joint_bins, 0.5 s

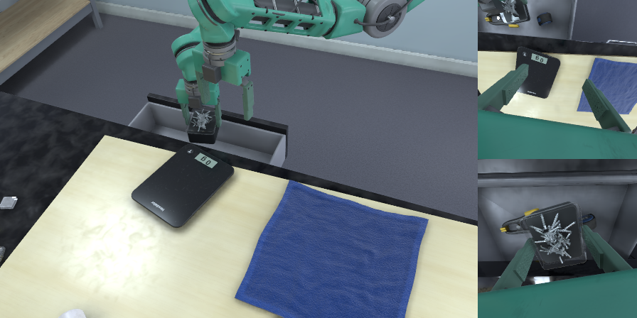R joints 5 -41 63 62 149 101 121, 355 -264 172, -1 0 -100, -40 92 0, 84. L joints -34 18 35 59 120 148 154, 470 -78 401, 0 0 -100, 0 100 0, 104. Torso joints 455. Base. Camera 1013 358 993, -53 -41 -74, -55 84 -7

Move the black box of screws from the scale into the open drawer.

130 148 104 111 140 100 138 186 128 128 128 128 128 128 128 255 128 128 128 128
